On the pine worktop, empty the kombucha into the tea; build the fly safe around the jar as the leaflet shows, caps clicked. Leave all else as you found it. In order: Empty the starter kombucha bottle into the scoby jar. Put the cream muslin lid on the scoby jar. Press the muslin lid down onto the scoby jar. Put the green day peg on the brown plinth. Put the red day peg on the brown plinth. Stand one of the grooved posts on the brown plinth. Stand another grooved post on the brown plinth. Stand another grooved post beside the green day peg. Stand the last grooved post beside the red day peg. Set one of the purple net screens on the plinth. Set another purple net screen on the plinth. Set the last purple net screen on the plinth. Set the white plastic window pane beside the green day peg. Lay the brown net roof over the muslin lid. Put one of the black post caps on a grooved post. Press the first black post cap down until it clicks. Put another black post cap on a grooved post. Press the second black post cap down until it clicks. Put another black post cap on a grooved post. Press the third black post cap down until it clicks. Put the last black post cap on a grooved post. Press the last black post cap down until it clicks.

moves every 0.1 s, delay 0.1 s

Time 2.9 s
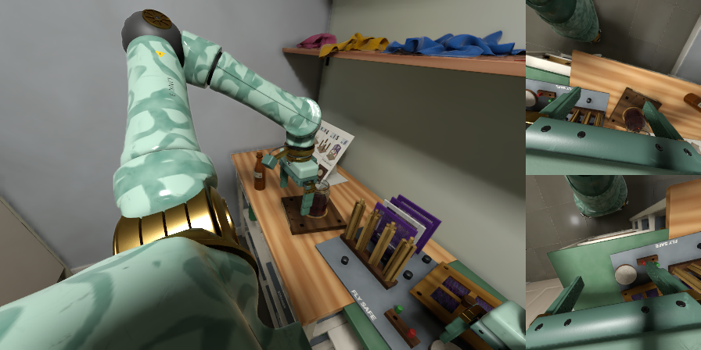C534 R581604269500600501466499594110e594539198 L521590356501600500466500594110e457503349 E570534

hold
E490502
E465507
E431514
E399520
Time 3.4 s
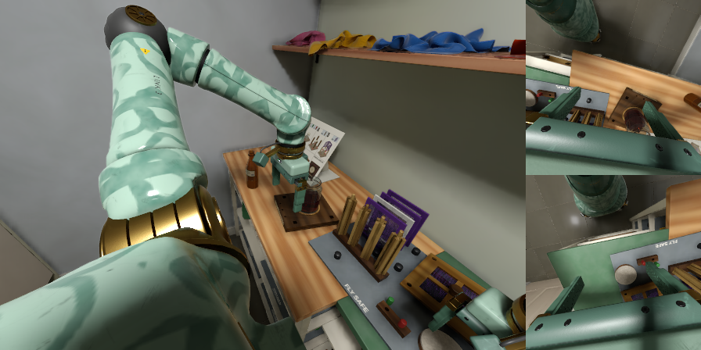C534 R578603275500600501459499591110e596538205 L512589357501600500460500591110e448502346 E565535

E380524
E380524
E400520
E433513
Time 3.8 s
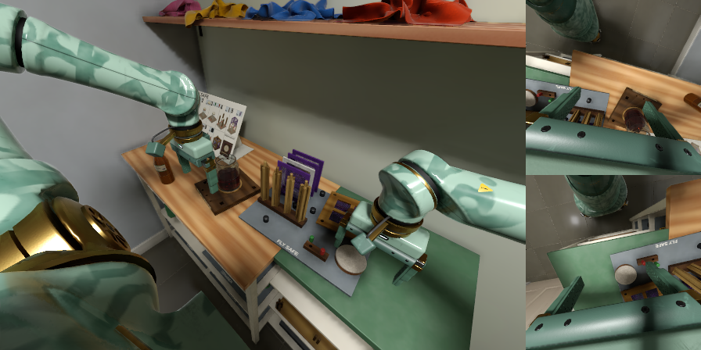C540 R544601310500600500418499558110e595536258 L446587347500600501419500558110e397500305 E535541

hold
hold
hold
hold
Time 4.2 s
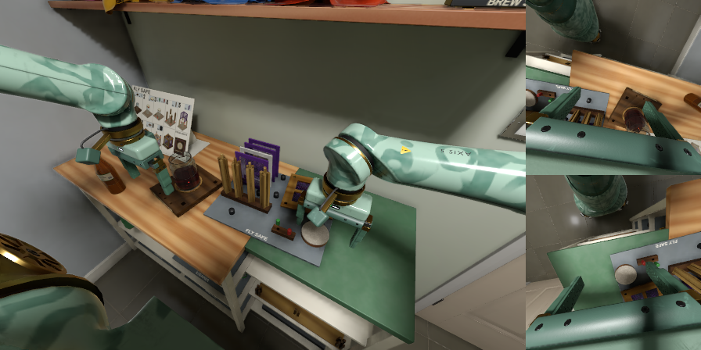C542 R534601315500600500412499547110e591536270 L432587340500600501412500548110e388500292 E528542

hold
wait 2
L500500499e492512500
Le483527500
Le480535501
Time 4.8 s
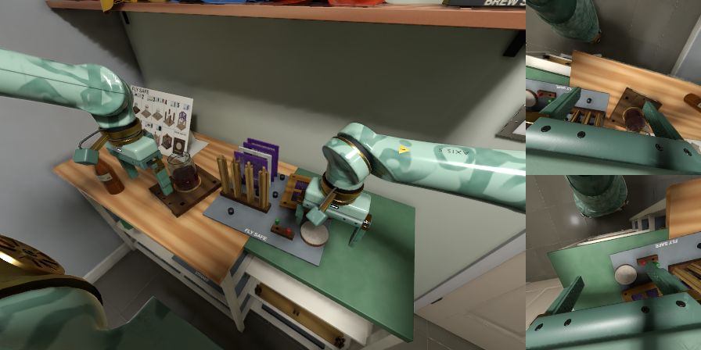C542 R534601315500600500412499547110e590536270 L432587340500600501412500548110e387502292 E528542

Le482537502
R500499499 Le485537502
L501500499e489535503
Le492531503
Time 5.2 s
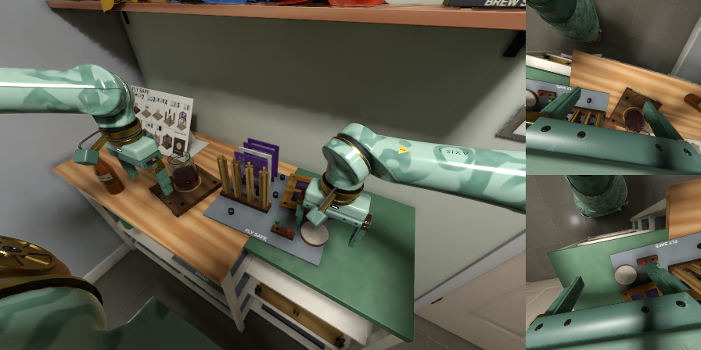C542 R534601315500600500412499547110e591536270 L432587340500600501412500548110e378520293 E528542

Le494528503
Le496522502
hold
L501500499499500500500
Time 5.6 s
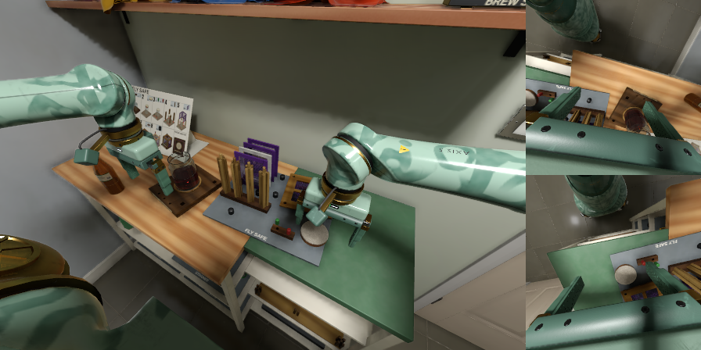C542 R534601315500600500412499547110e591536270 L432587340500600501412500548110e376528293 E528542

hold
hold
L499500500
L497504500500500501500
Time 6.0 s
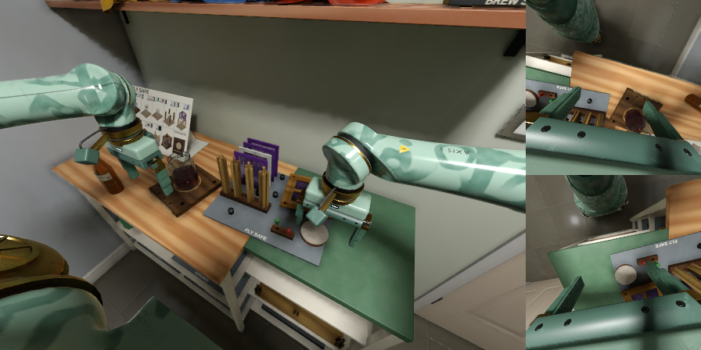C542 R534601315500600500412499547110e591536270 L432587340500600500412500548110e376529294 E528542

L495510499
L493520497498501501500
L490529495496501502500
L488540492495501503500
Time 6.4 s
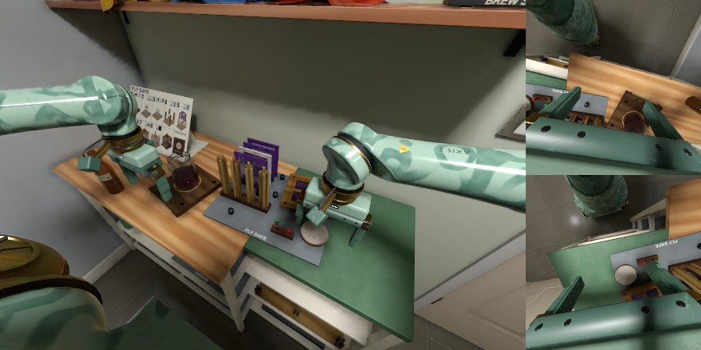C542 R534601315500600500412499547110e591536270 L430593340499600498413500548110e376529293 E528542

L487547490495501503500
L486551486495502503500
L486551484495502503500
L487550481495501503500
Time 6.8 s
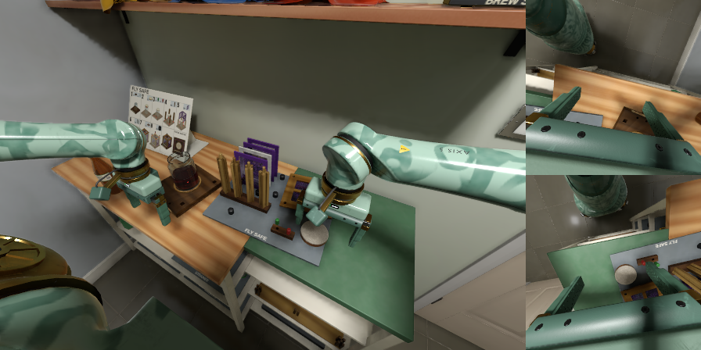C542 R534601315500600500412499547110e591536270 L424616334494599490414500550110e377533296 E528542

L488550479495501502500
L489548477495501502500
L490547474495501502500
L492546471495501503500
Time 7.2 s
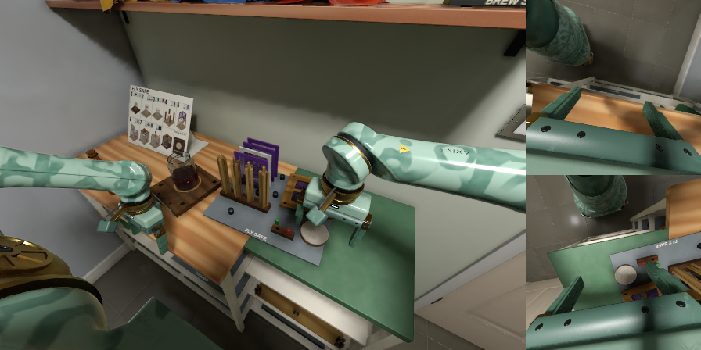C542 R534601315500600500412499547110e591536270 L419637325490598482414501551110e378540300 E528542

L492545470495501503500
L492544469495501502500
L493542466495502502500
L494540464495502503500
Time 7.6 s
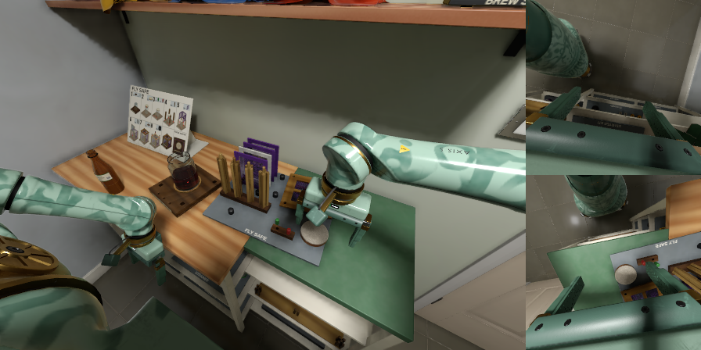C542 R534601315500600500412499547110e591536270 L416654314487596475415502553110e380548302 E528542

L494540463495501503500
L495539462495501502500e508528502
L495538460494501502500
L495537460494502503500
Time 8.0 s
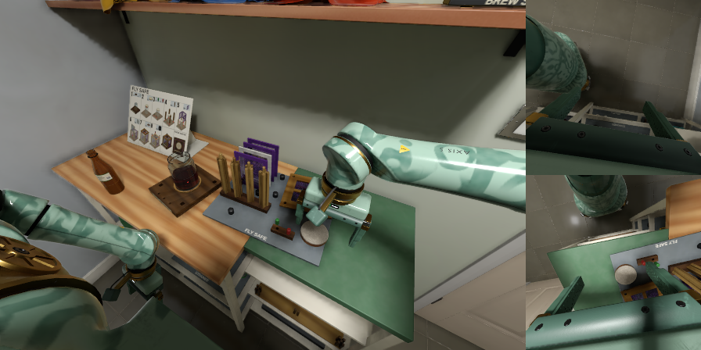C542 R534601315500600500412499547110e591536270 L414674296483593467416504554110e384563303 E528542

L495536458494502503500
L496536457494501503500
L496535458493501503500
L496534458493502502500
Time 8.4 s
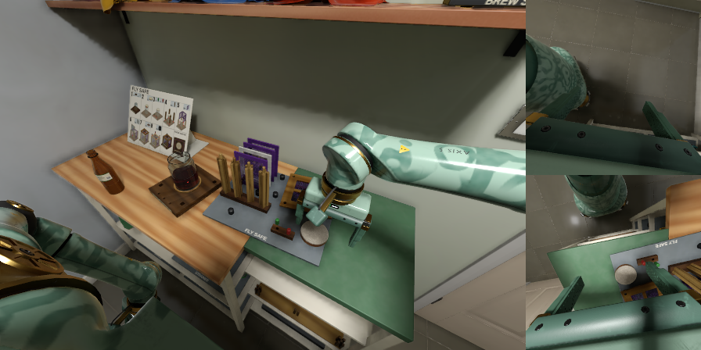C542 R534601315500600500412499547110e591536270 L412688281478589460417505555110e387574301 E528542

L496534458493502502500
L496535458493502503500
L496535458492501503500
L497534459492501503500
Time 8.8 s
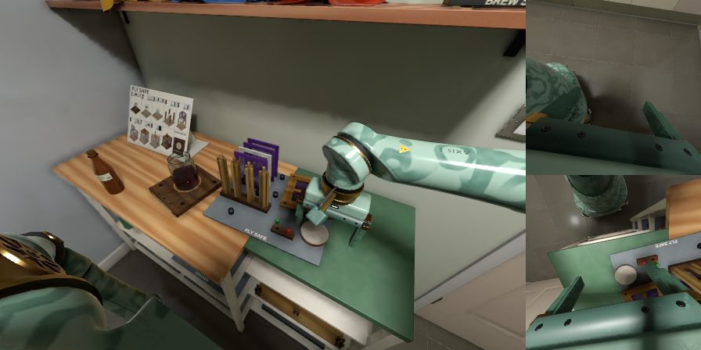C542 R534601315500600500412499547110e591536270 L410705261473582449418508556110e396593293 E528542

L497535460492502503500
L497532465493502503500
L498529470494501502500
L499523477496501502500
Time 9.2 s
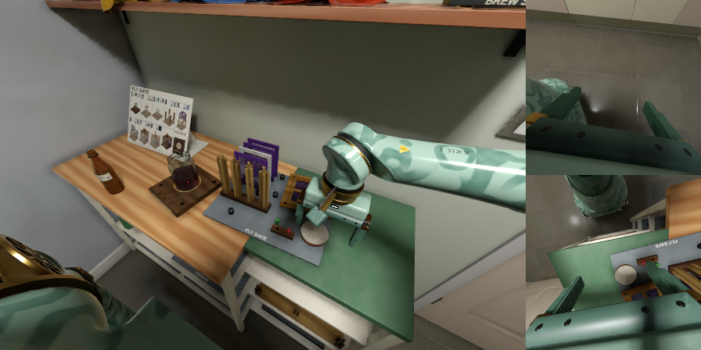C542 R534601315500600500412499547110e591536270 L408718247469575441418511557110e406605285 E528542

L499518482497501502500
L499512489498501501500
L499508493
L499504497499500500500
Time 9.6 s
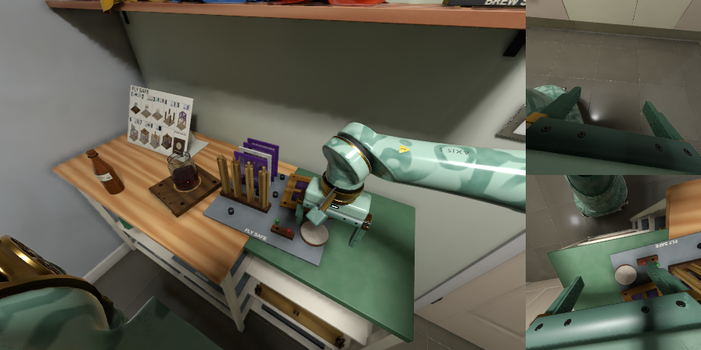C542 R534601315500600500412499547110e591536270 L408725239468571438419513557110e418614275 E528542

L499501499
hold
hold
R500500500
R500505500e499499501 L500504499e500504498
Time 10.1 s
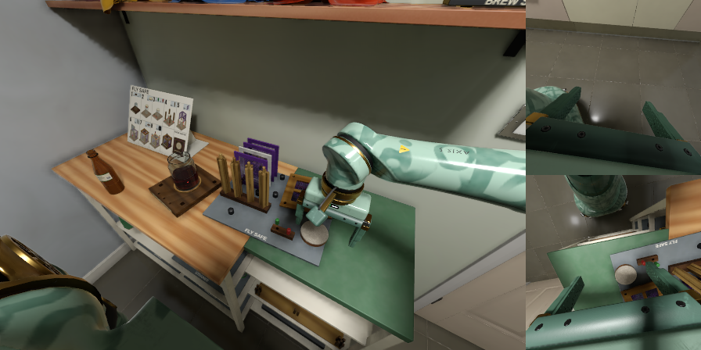C542 R534601315500600500412499547110e591536270 L408725239468571437419513557110e419614274 E528542

R500513500e499501502 L500511499e498512494
R500521500e500507504 L500519498e501520490
R500526500e500512505 L500525499e510526488
R500523500e501513504 L500524499500500501500e509524492
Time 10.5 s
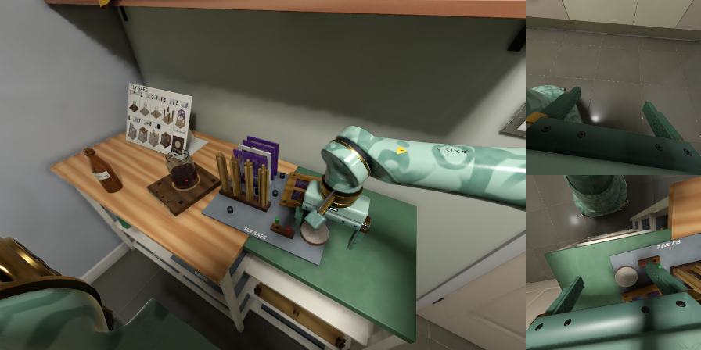C542 R534603314500600500412500547110e590533270 L407726237468571437419513557110e420617269 E528542

R500520500e502514504 L499520499e501522496
R500520499e502515505 L500521500e499521497
R500520500e502514505 L500521501e500521497
R500518499e501512504 L501519500e496519497
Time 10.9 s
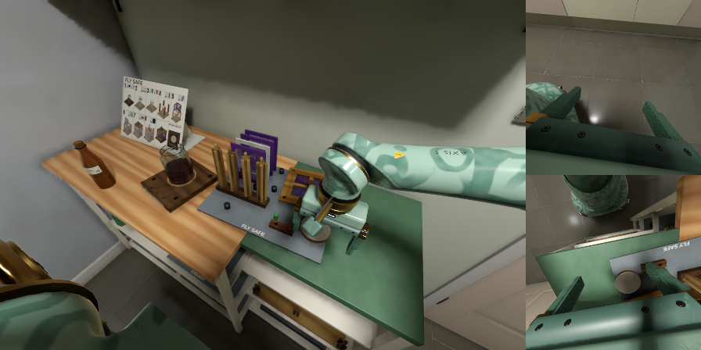C542 R532603312500600501412499547110e589530270 L406727235467571437418512557110e419616265 E528542

R500511499e502508504 L501513501e486514497
R500503499e501502502 L501507501501500499500e488507496
hold
hold
